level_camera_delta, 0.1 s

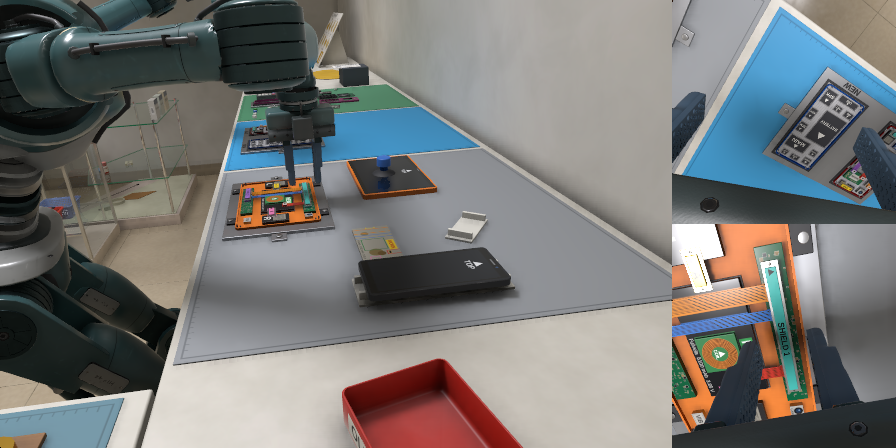R -72 278 805, -1 100 0, 98 1 18, 34. L -215 101 1067, 0 100 0, -46 0 89, 110. Base. Camera 1179, -2 42 91, 100 6 0

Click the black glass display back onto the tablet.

R509480507500479500518 B500500500
